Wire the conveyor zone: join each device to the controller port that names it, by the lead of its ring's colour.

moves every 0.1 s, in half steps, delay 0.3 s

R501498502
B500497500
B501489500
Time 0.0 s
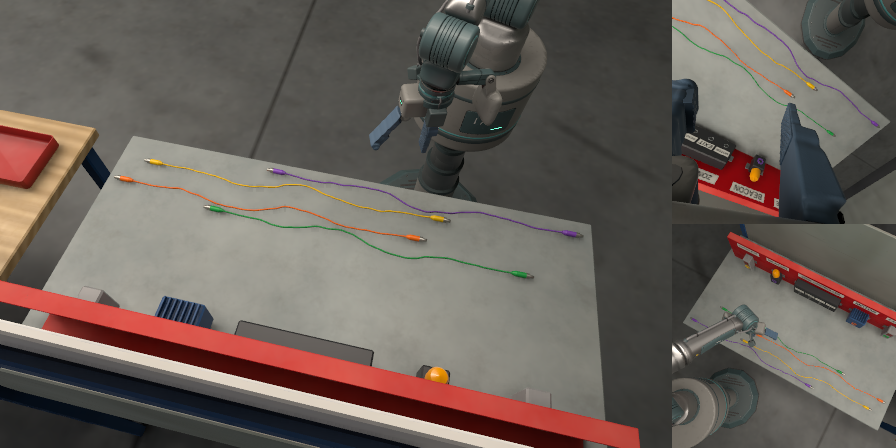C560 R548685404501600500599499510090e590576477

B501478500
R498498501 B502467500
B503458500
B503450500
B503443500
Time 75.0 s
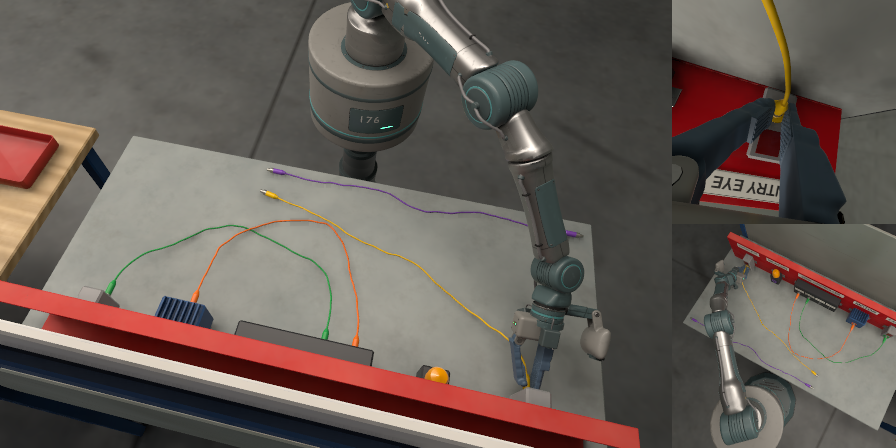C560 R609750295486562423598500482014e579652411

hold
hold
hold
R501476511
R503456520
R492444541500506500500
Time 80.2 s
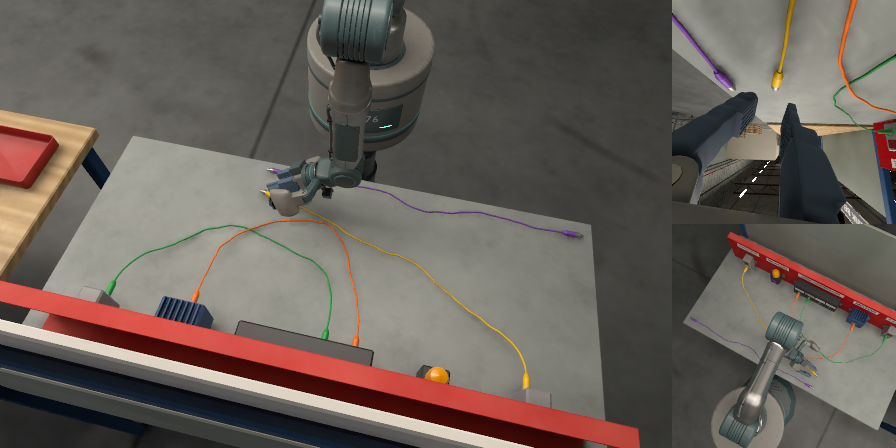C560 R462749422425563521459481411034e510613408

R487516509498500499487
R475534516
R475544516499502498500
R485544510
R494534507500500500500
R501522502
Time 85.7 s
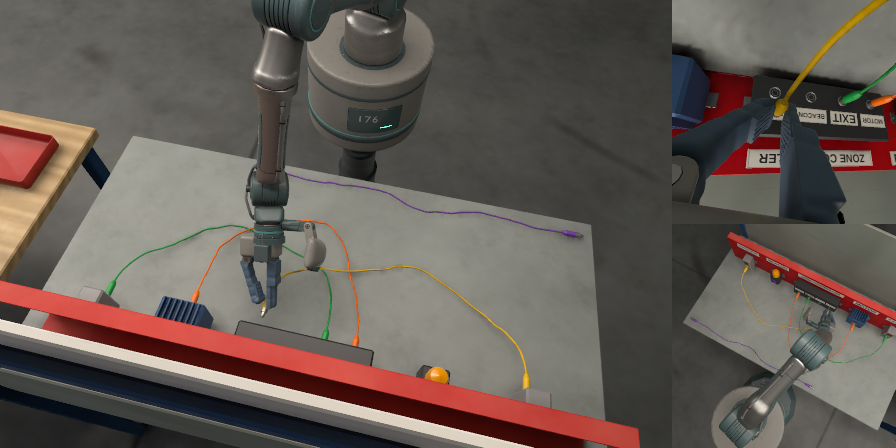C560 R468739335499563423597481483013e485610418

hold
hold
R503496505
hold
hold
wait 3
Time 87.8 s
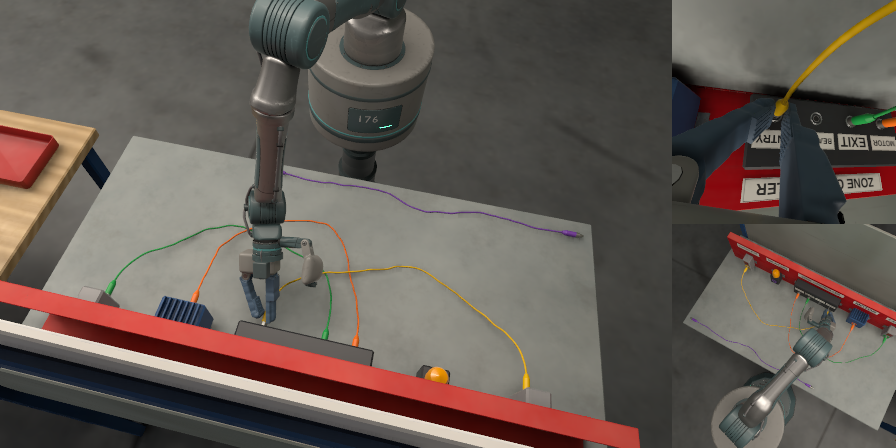C560 R467750330500564423597481484013e483620414

hold
hold
hold
R499496496
R498496491
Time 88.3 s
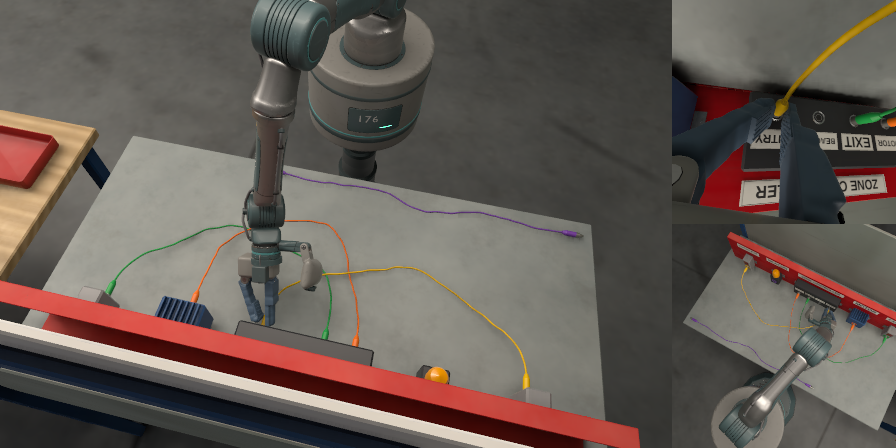C560 R467750329500565424597481484013e484621413

R497496489
R498494487
R498492485
R497492482
hold
hold
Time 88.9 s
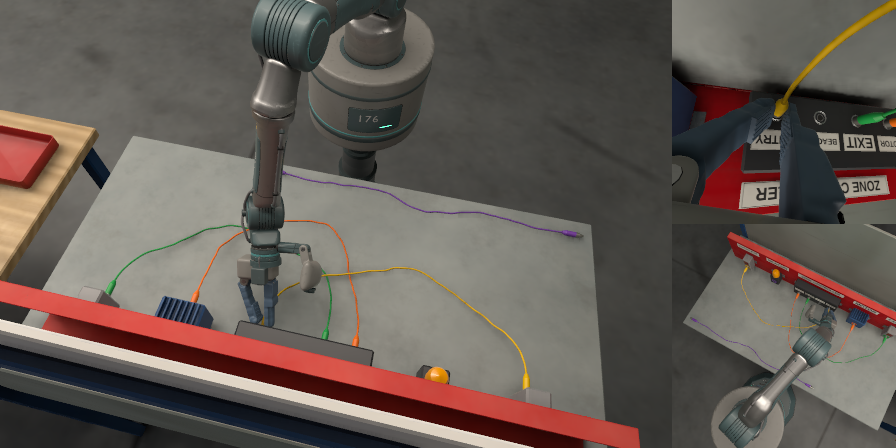C560 R466750328501565424597481484013e484622413

R501494498
R501494504
R502494507
hold
hold
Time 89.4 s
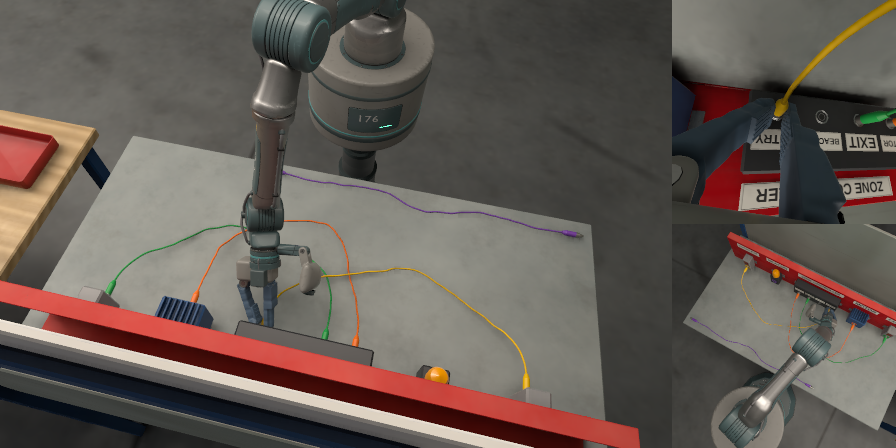C560 R466750327500565424597481484013e484622413

R503496505500498500521
R505496504
hold
hold
hold
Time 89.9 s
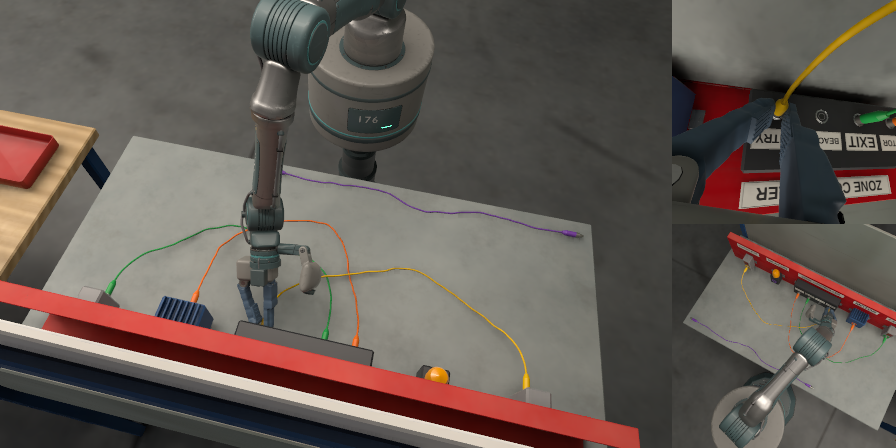C560 R466750327501564423597481485016e484622413

hold
R501496502
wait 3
R504476509
R507456519
R511448543500506500500
R512452568500514500500
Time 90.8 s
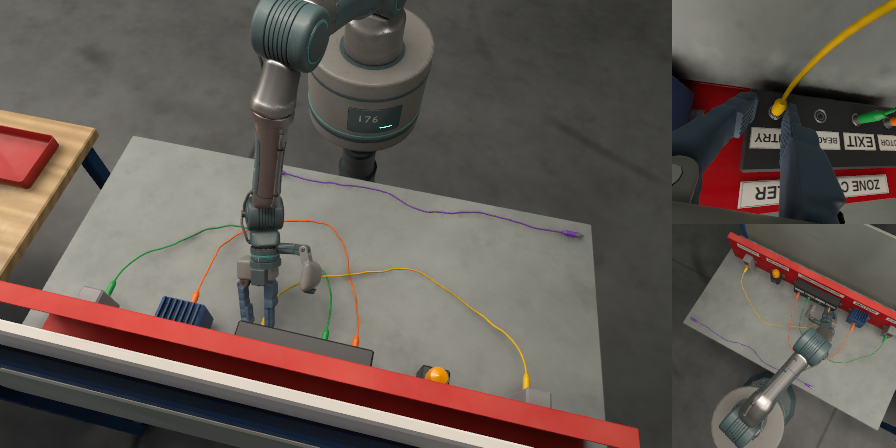C560 R467750327501565424597481485034e484620414

R510462588500520500500
R507474598500526500500
R505486597500532500500
R505494593500534500500
R504500588500536500500
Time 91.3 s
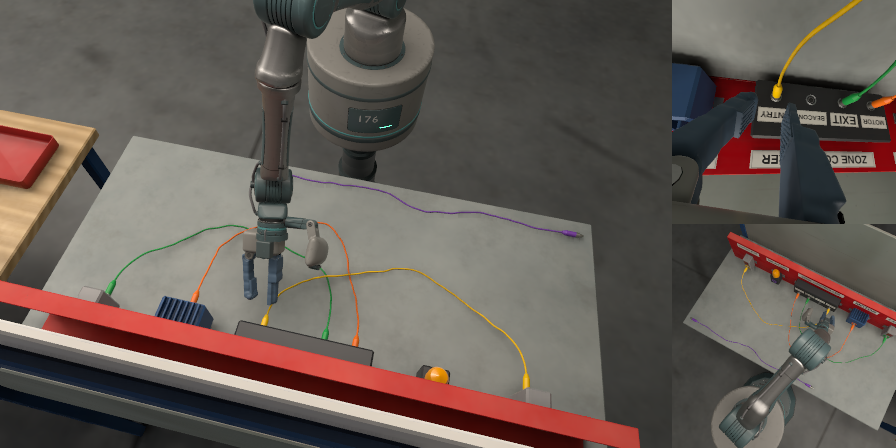C560 R468739341494564424595481476034e486607419

R501502584499538502500
R500504579499538502500
R500506579500538500500
R500506579500538500500
R501506577499538502500
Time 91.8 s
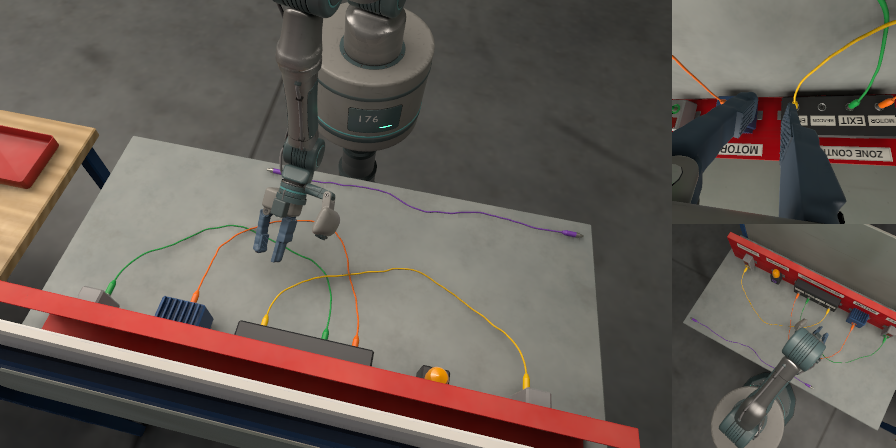C560 R469737365471564429583481448034e492601420

R501506577499536502500
R501506577500536500500
R500506579500538500500
R502506580499538502500
R503506578499538502500
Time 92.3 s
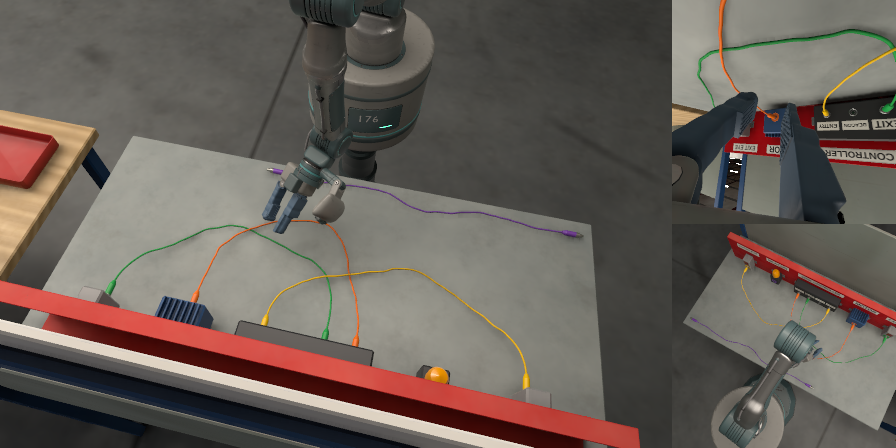C560 R469739388447564445558481421034e501603415

R503506578502538501500
R502508580502538501500
R504508580500538500500
R502506580499538502500
R502506580499536502500
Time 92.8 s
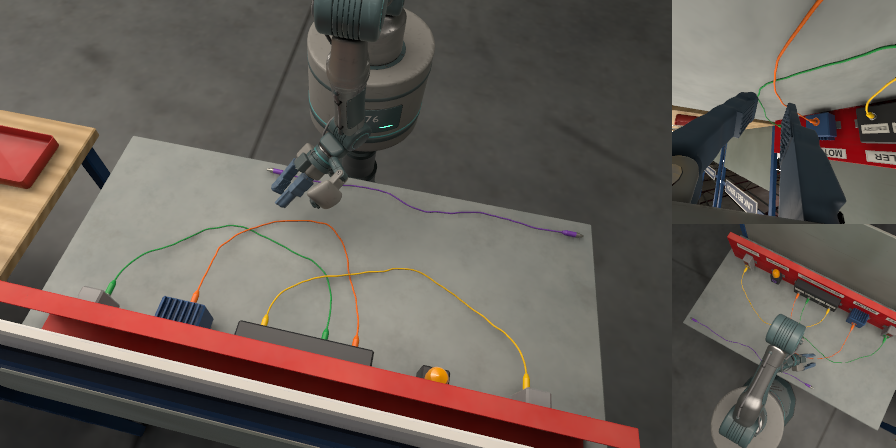C560 R469740406432564464532481407034e509606411

R502508582502536501500
R500512581502536501500
R493518575500532500500
R489524566500526500500
R488522551500518500500
